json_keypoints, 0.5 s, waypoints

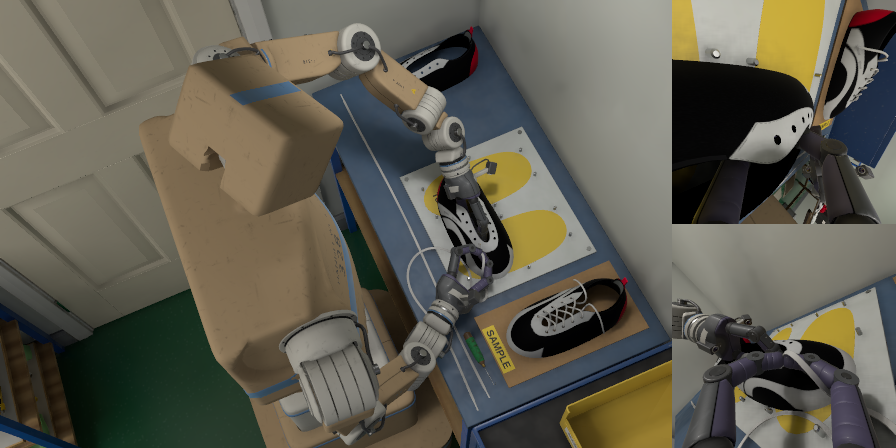R 392 -13 62, 81 58 -5, 42 -65 -63, 0, tips 0 -7 130, 0 5 131. L 408 31 37, 2 -74 -68, 20 -66 72, 0, tips 0 7 147, 0 -8 148. Base. Camera 51 -580 1660, 5 43 -90, 92 -37 -12
{"right": {"points": [294.6, -82.2, 68.8, 387.9, -6.1, 68.4, 396.4, -19.2, 55.9], "thumb": [0.0, -7.2, 130.5], "index": [0.0, 5.5, 131.0]}, "left": {"points": [406.0, 119.7, 118.3, 410.2, 24.8, 44.3, 406.1, 38.1, 29.8], "thumb": [0.0, 7.4, 147.1], "index": [0.0, -8.0, 147.9]}, "base": [0.0, 0.0, 0.000]}

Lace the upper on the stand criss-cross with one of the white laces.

{"right": {"thumb": [0.0, -2.2, 127.1], "index": [0.0, -3.8, 125.3]}, "left": {"points": [406.9, 120.9, 116.8, 411.2, 25.9, 42.9, 407.0, 39.5, 28.1], "thumb": [0.0, -10.6, 139.2], "index": [0.0, 17.1, 136.0]}, "base": [0.1, 0.0, 0.000]}
